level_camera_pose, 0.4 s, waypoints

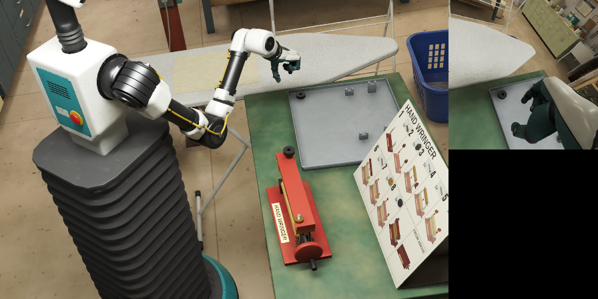R 48 1117 1590, -2 100 6, 75 -2 66, 25, tips 15 19 124, 15 75 125, 6 43 74, -10 41 66, -22 39 59. Base. Camera 1291, -9 66 74, 99 14 0
R512779648498600506575498566025t500500500i500500500m500500500r500500500l500500500 B500500500

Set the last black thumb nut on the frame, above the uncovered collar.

R526809668500600500584500555025
